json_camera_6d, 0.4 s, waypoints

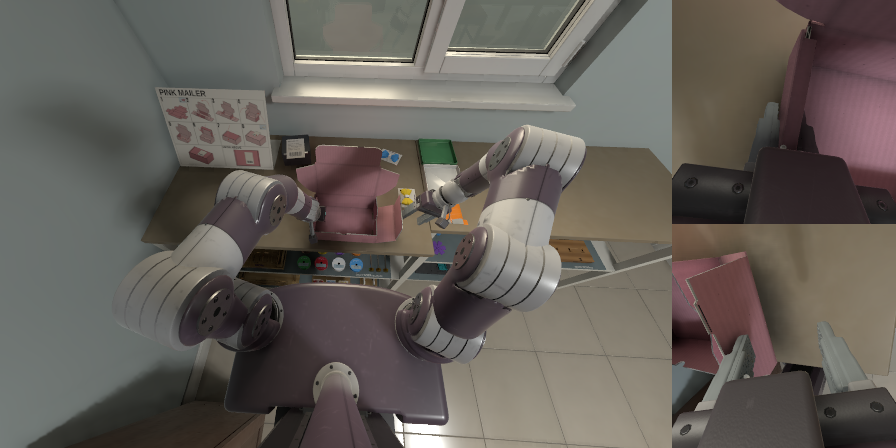R 263 -22 776, -41 39 82, 91 26 33, 64. L -80 -31 853, 2 6 100, 100 6 -3, 13. Base. Camera 751, 0 -49 -87
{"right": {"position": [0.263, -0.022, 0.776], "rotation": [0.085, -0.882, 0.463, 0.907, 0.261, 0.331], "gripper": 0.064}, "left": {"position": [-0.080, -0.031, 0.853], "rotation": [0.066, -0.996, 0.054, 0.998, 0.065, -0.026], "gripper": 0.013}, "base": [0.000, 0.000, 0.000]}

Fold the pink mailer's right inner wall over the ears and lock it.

{"right": {"position": [0.202, -0.034, 0.763], "rotation": [0.095, -0.893, 0.440, 0.889, 0.275, 0.366], "gripper": 0.064}, "left": {"position": [-0.080, -0.031, 0.853], "rotation": [0.067, -0.996, 0.051, 0.998, 0.066, -0.020], "gripper": 0.007}, "base": [0.000, 0.000, 0.000]}
